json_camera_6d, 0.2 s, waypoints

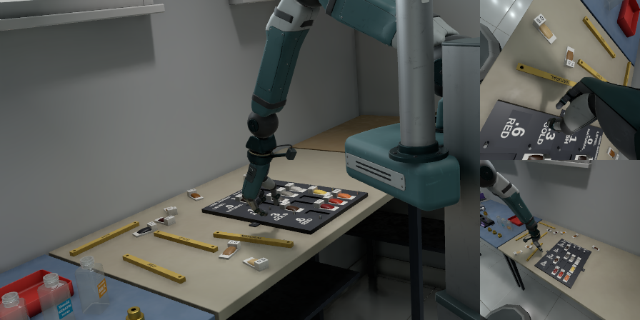R 78 121 1476, 46 63 63, -72 68 -15, 13, tips 16 27 124, 15 67 125, 7 43 72. Base. Camera 582, -11 -96 -26
{"arm": {"position": [0.078, 0.121, 1.476], "rotation": [0.517, 0.381, -0.766, -0.720, 0.679, -0.148], "gripper": 0.013, "thumb": [0.016, 0.027, 0.124], "index": [0.015, 0.067, 0.125], "middle": [0.007, 0.043, 0.072]}, "base": [0.000, 0.000, 0.000]}

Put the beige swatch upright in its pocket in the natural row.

{"arm": {"position": [0.064, 0.135, 1.426], "rotation": [0.761, 0.130, -0.636, -0.468, 0.788, -0.399], "gripper": 0.013, "thumb": [0.016, 0.028, 0.124], "index": [0.015, 0.066, 0.125], "middle": [0.007, 0.043, 0.073]}, "base": [0.000, 0.000, 0.000]}
